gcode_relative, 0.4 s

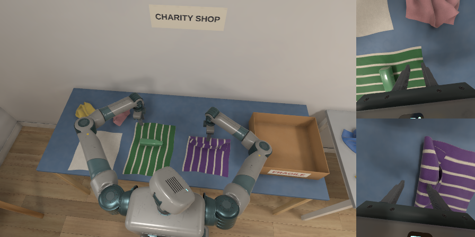R 641 -187 875, 0 0 -100, -100 -1 0, 77. L 685 289 902, 0 0 -100, 100 0 0, 39. Base. Camera -100 -79 2245, 53 7 -85, 11 -99 -2

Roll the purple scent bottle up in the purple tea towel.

T1 G91 G1 X-11.7 Y-0.1 Z-1.2
